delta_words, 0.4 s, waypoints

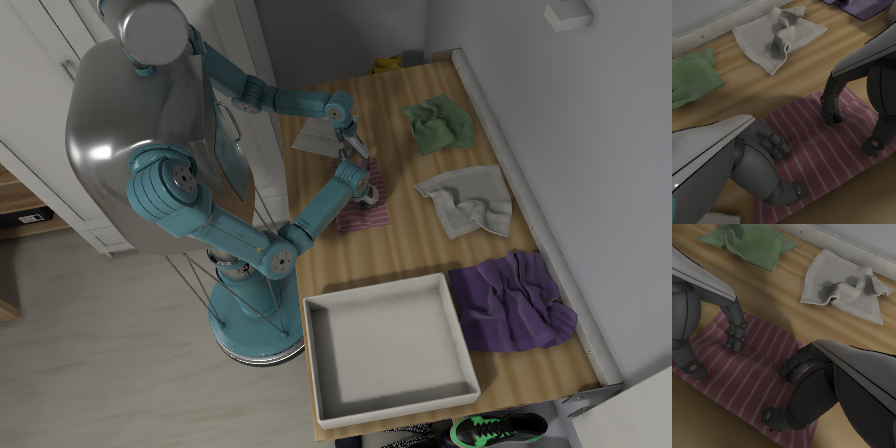R -65 1099 783, -52 82 25, 86 51 10, 51, tips 15 14 124, 21 80 125, 4 80 125. L -78 1099 885, -44 82 -37, -85 -51 -10, 47, tips 15 -16 124, 21 -78 125, 4 -78 125. Base. Camera 1915, -9 84 54, 99 11 0

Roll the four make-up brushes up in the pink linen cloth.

R left 6 near 1 tipaway 1 tipright 6 open 8t500497500i500503500m500503500 L left 6 down 1 near 1 tipaway 1 tipright 6 open 8t500503500i500497500m500497500 B500500500
